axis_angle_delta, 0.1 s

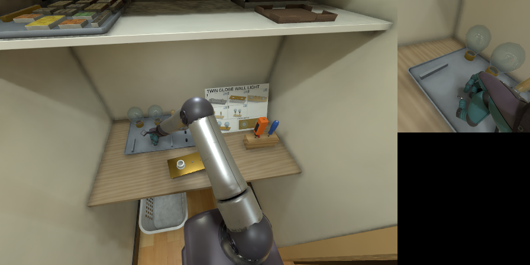R 631 339 867, -12 27 -96, 93 37 -1, 9, tips 18 30 106, 18 64 108, 6 44 74, -10 40 66, -22 39 60. Base. Camera 20 144 1613, 65 -10 -75, -15 -99 0

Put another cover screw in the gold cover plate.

position: 0.4 -0.3 0.0; rotation: 0.94 0.34 -0.07 15.4; gripper: 0.9; thumb: 0.0 0.0 0.0; middle: 0.0 0.0 0.0; ring: 0.0 0.0 0.0; little: 0.0 0.0 0.0
base: 0.0 0.0 0.0
